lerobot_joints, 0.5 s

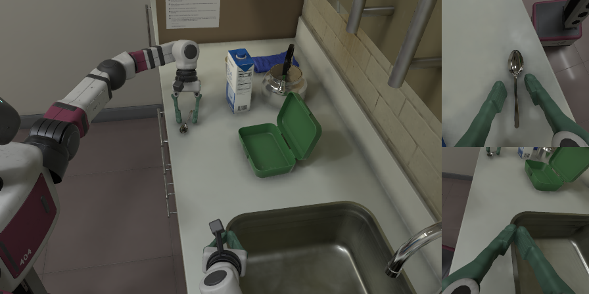R joints 61 1 56 -113 91 -64, 513 106 73, -9 86 -50, 99 10 0, 0. L joints -2 90 46 -65 103 -119, 301 554 18, 11 -46 -88, -97 -22 0, 31. Torso joints 636. Camera 574 -418 875, -12 71 -70, 98 19 3
{"right_j1.pos": 60.8, "right_j2.pos": 0.6, "right_j3.pos": 55.7, "right_j4.pos": -112.8, "right_j5.pos": 91.3, "right_j6.pos": -64.1, "right_grip.pos": 0, "left_j1.pos": -1.7, "left_j2.pos": 89.7, "left_j3.pos": 45.7, "left_j4.pos": -65.0, "left_j5.pos": 103.1, "left_j6.pos": -119.4, "left_grip.pos": 31, "t1.pos": 635.9}

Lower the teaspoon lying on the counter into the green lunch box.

{"right_j1.pos": 60.8, "right_j2.pos": 0.6, "right_j3.pos": 55.7, "right_j4.pos": -112.8, "right_j5.pos": 91.3, "right_j6.pos": -64.1, "right_grip.pos": 0, "left_j1.pos": -1.4, "left_j2.pos": 89.6, "left_j3.pos": 45.5, "left_j4.pos": -65.3, "left_j5.pos": 103.2, "left_j6.pos": -119.4, "left_grip.pos": 0, "t1.pos": 635.9}
